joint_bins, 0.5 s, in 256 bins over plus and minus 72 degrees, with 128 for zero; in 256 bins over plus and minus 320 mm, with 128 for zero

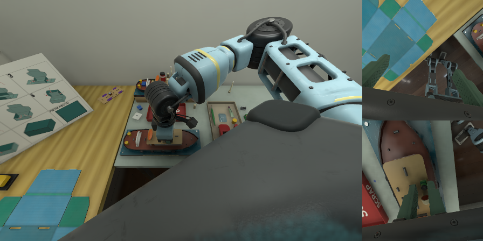R joints 121 34 -106 124 -93 77 -147, 380 -116 92, -1 1 -100, -83 55 1, 18. L joints 12 137 35 107 137 -89 37, 399 297 402, 0 0 -100, 0 -100 0, 110. Torso joints 420. Base. Head -32 54. Camera 169 -39 517, 49 -31 -81, -54 -84 0

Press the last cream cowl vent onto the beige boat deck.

135 147 127 123 135 131 155 58 129 128 128 127 128 127 128 255 127 128 128 128 128 128
